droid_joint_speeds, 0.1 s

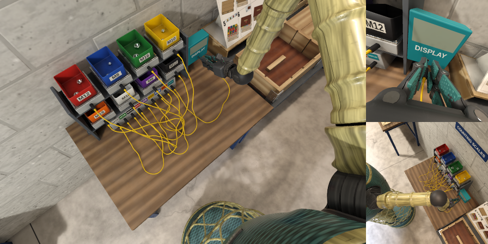R joints 117 36 -11 112 -29 62 -5, 718 -537 146, 89 -8 -44, -9 -100 0, 13. Torso joints 774. Camera 306 33 984, 29 -28 -92, -72 -70 -2

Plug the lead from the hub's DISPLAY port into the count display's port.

[-0.03, -0.03, 0.04, -0.10, 0.02, -0.08, 0.03, 1.00, -0.001]
